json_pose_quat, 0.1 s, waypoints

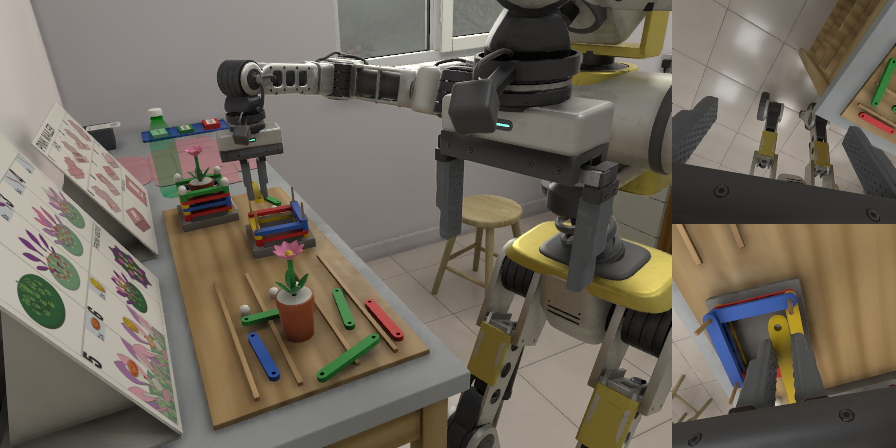R 368 -442 1017, 0 0 -100, 93 -37 0, 14. L 447 140 1152, 0 0 -100, 0 -100 0, 110. Base. Camera 770 339 1355, -54 -72 -43, -78 62 -7
{"right": {"position": [0.368, -0.442, 1.017], "rotation": [0.000, 0.827, 0.562, 0.002], "gripper": 0.014}, "left": {"position": [0.447, 0.140, 1.152], "rotation": [0.000, 1.000, 0.000, 0.000], "gripper": 0.110}, "base": [0.000, 0.000, 0.000]}

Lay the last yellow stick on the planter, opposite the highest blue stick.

{"right": {"position": [0.378, -0.446, 1.010], "gripper": 0.010}, "base": [0.000, 0.000, -0.001]}
